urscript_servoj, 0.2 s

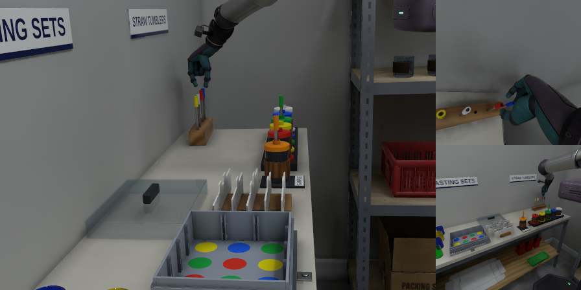R joints 4 98 -78 52 111 44 -38, 696 -358 173, 0 0 -100, 86 -52 0, 16, tips 15 25 125, 15 69 125, 6 43 74, -10 41 66, -21 39 60. Torso joints 900. Base. Camera 374 1251 385, 16 -95 -25, -99 -16 -5
servoj([0.0731, 1.7070, -1.3632, 0.9159, 1.9440, 0.7640, -0.6644])
rq_move(212)
set_thumb([0.015, 0.025, 0.125])
set_index([0.015, 0.069, 0.125])
set_middle([0.006, 0.043, 0.074])
set_ring([-0.010, 0.041, 0.066])
set_little([-0.021, 0.039, 0.060])
set_torso([0.900])
set_base([0.000, 0.000, 0.0000])

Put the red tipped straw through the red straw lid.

servoj([0.0734, 1.7101, -1.3606, 0.9145, 1.9497, 0.7571, -0.6671])
rq_move(213)
set_ring([-0.010, 0.040, 0.065])
set_little([-0.021, 0.039, 0.059])
set_base([0.000, 0.000, -0.0001])
